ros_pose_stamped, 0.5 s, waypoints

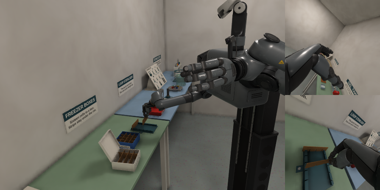R 386 -525 102, 10 -7 -99, 25 -96 9, 0, tips 16 42 123, 24 52 124, 6 44 66, -13 41 58. L 485 350 634, 94 -31 -17, -34 -91 -24, 96, tips 17 13 122, 29 -106 123, 6 -107 125, -18 -107 121. Camera 711 795 757, -21 -92 -33, -97 25 -7
right_pose: {position: {x: 0.3860, y: -0.5249, z: 0.1020}, orientation: {x: 0.990, y: 0.127, z: 0.043, w: 0.039}}
right_gripper: {position: 0.0000}
right_thumb: {thumb_x: 0.0157, thumb_y: 0.0419, thumb_z: 0.1230}
right_index: {index_x: 0.0240, index_y: 0.0524, index_z: 0.1243}
right_middle: {middle_x: 0.0056, middle_y: 0.0442, middle_z: 0.0661}
right_ring: {ring_x: -0.0134, ring_y: 0.0411, ring_z: 0.0581}
left_pose: {position: {x: 0.4846, y: 0.3503, z: 0.6338}, orientation: {x: 0.733, y: -0.214, z: 0.646, w: 0.023}}
left_gripper: {position: 0.0960}
left_thumb: {thumb_x: 0.0169, thumb_y: 0.0126, thumb_z: 0.1220}
left_index: {index_x: 0.0291, index_y: -0.1060, index_z: 0.1235}
left_middle: {middle_x: 0.0056, middle_y: -0.1069, middle_z: 0.1246}
left_ring: {ring_x: -0.0180, ring_y: -0.1070, ring_z: 0.1210}

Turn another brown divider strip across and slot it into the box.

right_pose: {position: {x: 0.4105, y: -0.4881, z: 0.1247}, orientation: {x: 0.980, y: 0.175, z: 0.068, w: 0.067}}
right_thumb: {thumb_x: 0.0188, thumb_y: 0.0541, thumb_z: 0.1182}
right_index: {index_x: 0.0230, index_y: 0.0395, index_z: 0.1184}
right_middle: {middle_x: 0.0056, middle_y: 0.0452, middle_z: 0.0636}
right_ring: {ring_x: -0.0134, ring_y: 0.0424, ring_z: 0.0563}
left_pose: {position: {x: 0.4845, y: 0.3504, z: 0.6337}, orientation: {x: 0.733, y: -0.214, z: 0.646, w: 0.023}}
